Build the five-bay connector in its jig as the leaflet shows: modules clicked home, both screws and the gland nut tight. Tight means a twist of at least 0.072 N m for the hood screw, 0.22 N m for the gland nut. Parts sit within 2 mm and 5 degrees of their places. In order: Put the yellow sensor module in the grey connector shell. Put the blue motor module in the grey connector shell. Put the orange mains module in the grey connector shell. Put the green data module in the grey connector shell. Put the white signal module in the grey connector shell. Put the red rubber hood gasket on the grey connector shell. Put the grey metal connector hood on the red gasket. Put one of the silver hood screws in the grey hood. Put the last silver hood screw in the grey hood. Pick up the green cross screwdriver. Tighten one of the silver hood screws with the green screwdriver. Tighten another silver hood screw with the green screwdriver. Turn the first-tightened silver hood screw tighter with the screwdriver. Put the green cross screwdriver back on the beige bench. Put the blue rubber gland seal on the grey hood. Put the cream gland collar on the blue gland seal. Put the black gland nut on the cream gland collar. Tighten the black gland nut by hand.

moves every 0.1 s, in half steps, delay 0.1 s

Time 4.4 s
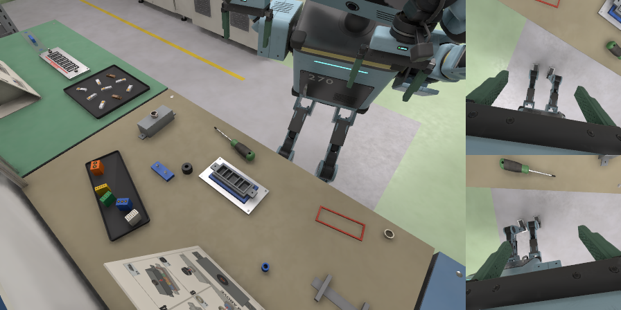C552 R507590427500600500409500542110e483550499 L580590368499600500409499541110e652561362

hold
R500496500 L500496500e497504494
R501484501e507482504 L501484501e489510486
R501470501e513464507 L501468501e485504484
R501456501499500501500e514454509 L500456500499500501500e482492487
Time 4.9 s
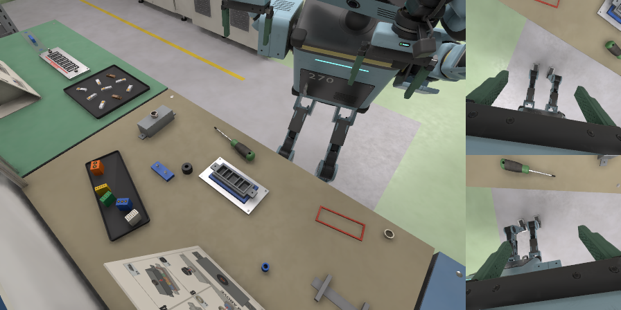C552 R507587427500600500409500542110e483548499 L580587368499600500409499541110e651562361

R501446501e514450506 L501446501e482484493
R499448501e513452504 L501448501e483478497
R499456501e510454504 L500456500e490470501
R500460500e507456504 L500460500e497462506
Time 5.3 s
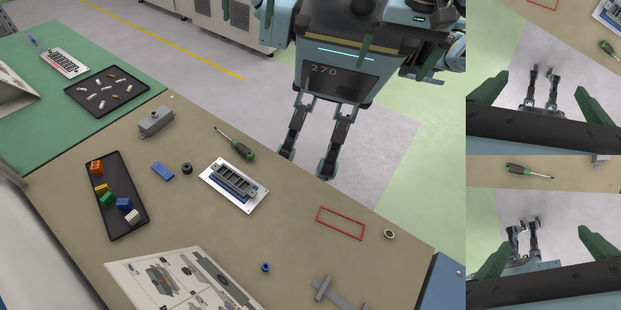C552 R507576427500600500409500542110e486538501 L580576369498600500409499541110e648559359

R500460500e507456504 L500460500e501458507
R501460501e507456504 L500460500e501458507
R501462501e506456506 L500462500e501462507
R500460500e507454504 L500460500e501460507
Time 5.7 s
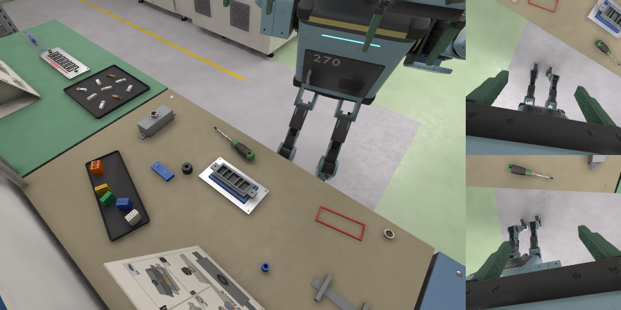C552 R507567428500600500409500542110e488528501 L580567369499600499409499541110e648551360

R499460499e507452504 L500462500e501460507
R500464497e506450503 L500466500e501462507
R500476497e504452501 L499476499e503468506
R499492496501500499500e501470499 L497492494501500499500e501484501
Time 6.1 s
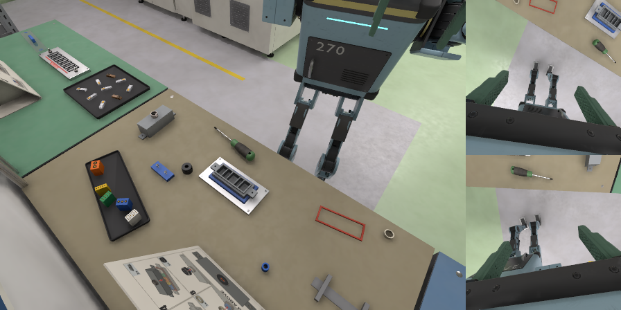C552 R507559427500600500409500542110e490518502 L580559369499600499409499541110e648542362

R497502497
hold
R500496500
R501496501
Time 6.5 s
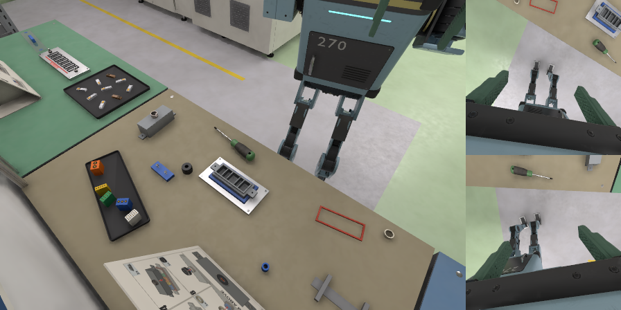C552 R506559427500600501409500542110e490514502 L580559368500600500409499541110e648540362

hold
L500500500
R496498501
R490496504497504500500
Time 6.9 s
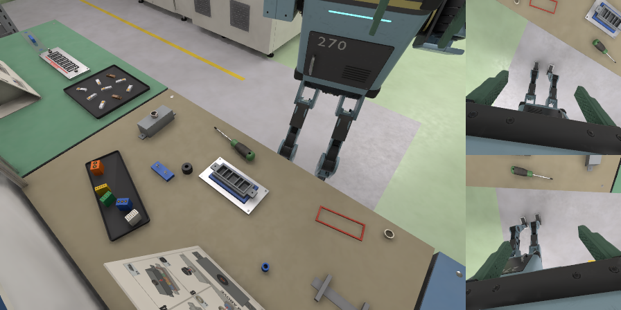C552 R507559427500600500409500542110e490514502 L580559368499600500409499541110e648540362

R486496508496506499500
R479496513494508497500e496508524
R473494515493510496500e495512530
R469494517492510494500e491516534
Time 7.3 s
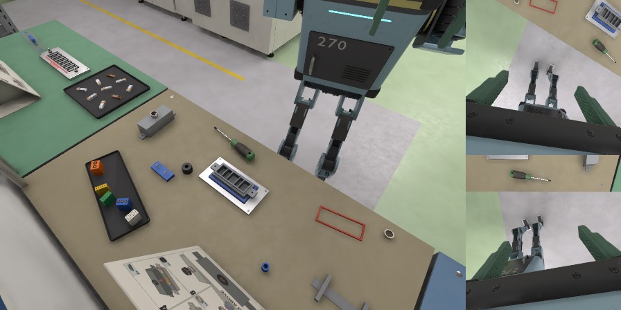C552 R503558429502600497412503546110e488515505 L580559368499600500409499541110e648540362

R466496519492512494500e490522538
R460496522489512494500e490526541
R457500525487514493500e487534544
R456502526487514490500e484538547
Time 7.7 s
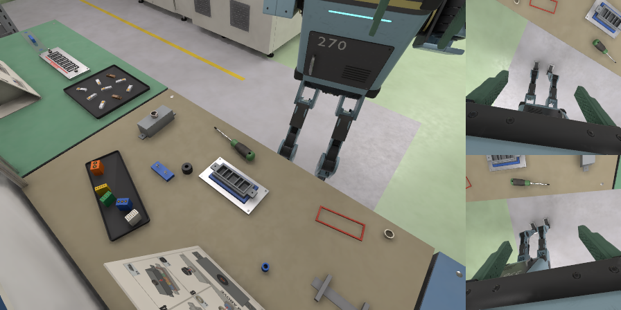C552 R495557433506599489416511554110e486520513 L580559368499600500409499541110e648540362

R454508528487514487500e484542547
R454512528487514487500e483548545
R456518526486514486500e480556542
R459522524485512484500e478560538
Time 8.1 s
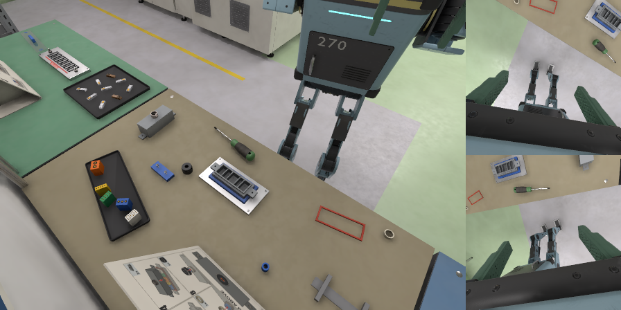C552 R485559439514596478424525561110e482530523 L580559368499600500409499541110e648540362

R462528518486510483500e477564534
R467534512486508483500e476568524
R472538505487504481500
R477540497487502481500
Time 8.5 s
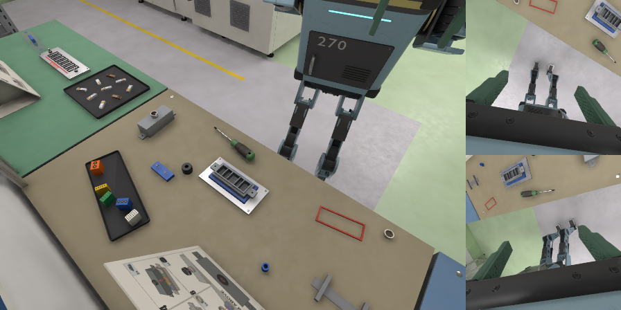C552 R477566442525591466434542562110e477544530 L580559368499600500409499541110e648540362

R485542487489500483500e470572498
R493544479489496483500e469574488
R500544469492494483500e468570476
R507542462493492484500e468566464
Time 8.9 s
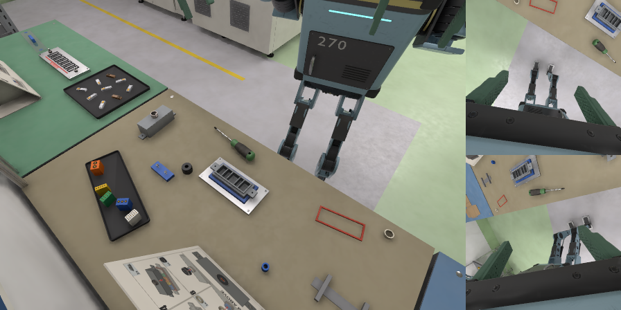C552 R474575439538583459440556557110e470560530 L580559368499600500409499541110e648540362

R513538456494488489500e469558457
R519536454497486491500e471550450
R522532454500484494500e474544445
R523530452501484499500e474536439
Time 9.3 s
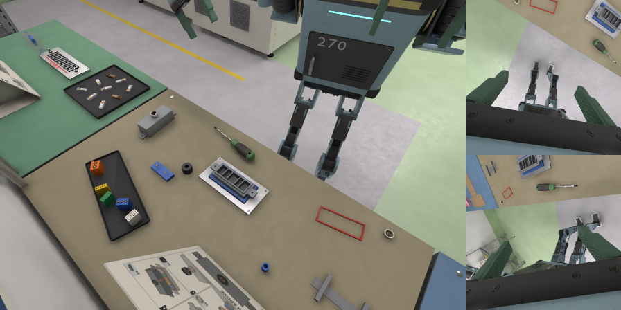C552 R477584429549578461440563549110e464573521 L580559368499600500409499541110e648540362

R525526451503484503500e477520436
R525522454507484507500e481508435
R523518455508484511500e484500429
R517512458510486516500e488492433
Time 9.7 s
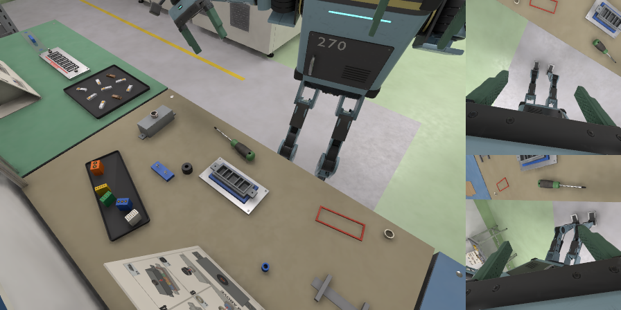C552 R483589419551581470432559544110e459579507 L580559368499600500409499541110e648541362

R512512466513488519500e492484441
R506510472513490521500e495478443
R500504475514492523500e498476446
R497502477512492524500e499476450
